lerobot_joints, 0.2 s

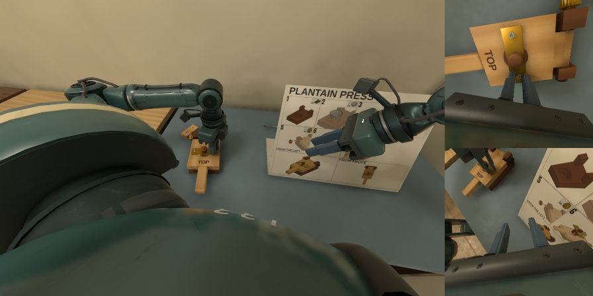R joints 105 26 -101 99 -58 51 -31, 435 48 188, -6 60 -80, 100 7 -2, 38. L joints 46 76 -50 130 80 -93 -20, 331 310 68, 0 0 -100, 94 34 0, 16. Torso joints 400. Base. Head 42 48. Camera 88 53 466, 50 45 -74, 67 -74 0
{"right_j1.pos": 104.6, "right_j2.pos": 26.5, "right_j3.pos": -101.2, "right_j4.pos": 98.6, "right_j5.pos": -58.5, "right_j6.pos": 51.3, "right_j7.pos": -31.2, "right_grip.pos": 35, "left_j1.pos": 45.7, "left_j2.pos": 76.3, "left_j3.pos": -50.3, "left_j4.pos": 130.0, "left_j5.pos": 80.0, "left_j6.pos": -93.1, "left_j7.pos": -20.2, "left_grip.pos": 14, "t1.pos": 400.3, "forward.pos": 0.0, "left.pos": 0.0, "turn_left.pos": 0.0, "pan.pos": 42.0, "tilt.pos": 48.1}

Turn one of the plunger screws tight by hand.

{"right_j1.pos": 104.6, "right_j2.pos": 26.5, "right_j3.pos": -101.2, "right_j4.pos": 98.6, "right_j5.pos": -58.5, "right_j6.pos": 51.3, "right_j7.pos": -31.2, "right_grip.pos": 35, "left_j1.pos": 45.9, "left_j2.pos": 76.5, "left_j3.pos": -50.5, "left_j4.pos": 129.8, "left_j5.pos": 80.6, "left_j6.pos": -93.0, "left_j7.pos": -37.6, "left_grip.pos": 0, "t1.pos": 400.3, "forward.pos": -0.1, "left.pos": 0.0, "turn_left.pos": 0.0, "pan.pos": 42.0, "tilt.pos": 48.1}
